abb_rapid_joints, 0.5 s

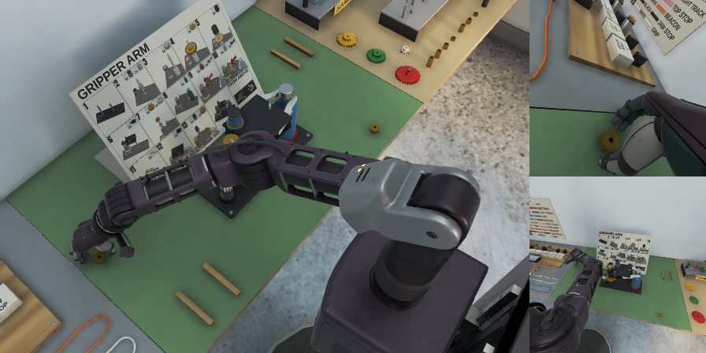R joints 71 1 -91 54 66 -42 14, 594 130 23, 0 0 -100, 71 71 0, 37, tips 12 15 104, 20 64 105, 5 64 105, -8 34 55, -18 33 50. Torso joints 611. Base. Camera 58 270 1022, 31 -43 -85, -82 -58 0
MoveAbsJ [71.1,0.7,-90.7,53.5,66.4,-41.9,14.1], vmax, fine, tool0;
g_MoveTo 36.9;
Set_thumb [12.5,14.9,104.3];
Set_index [19.9,64.4,105.2];
Set_middle [5.0,64.4,105.0];
Set_ring [-8.3,34.1,55.5];
Set_little [-18.2,32.5,49.7];
Set_torso [611.2];
Set_base [0.0,0.0,0.0];

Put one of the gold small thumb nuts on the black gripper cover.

MoveAbsJ [70.2,0.0,-90.6,51.8,66.5,-41.0,12.9], vmax, fine, tool0;
g_MoveTo 27.8;
Set_thumb [12.5,19.9,104.2];
Set_index [19.9,59.4,105.2];
Set_middle [5.0,59.4,105.0];
Set_ring [-8.3,34.0,55.8];
Set_little [-18.1,32.5,49.6];
Set_base [0.0,-0.2,0.0];
